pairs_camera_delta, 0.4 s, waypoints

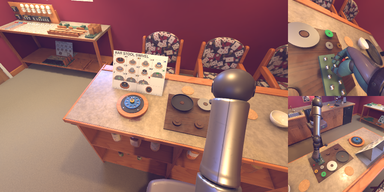R 500 163 854, 0 68 73, 82 -42 39, 11, tips 15 32 125, 23 57 125, 6 58 126, -10 40 66, -22 39 59. Base. Camera 774, 0 -68 -73

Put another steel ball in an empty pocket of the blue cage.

position x=+0 y=-5 z=-5 grip=-11 thumb thumb_x=+1 thumb_y=+13 thumb_z=-4 index index_x=-1 index_y=-6 index_z=-2 middle middle_x=+0 middle_y=-8 middle_z=-3 ring ring_x=+0 ring_y=+0 ring_z=-5 little little_x=+1 little_y=+1 little_z=-3 | base forward=+0 left=+0 turn_left=+0.0
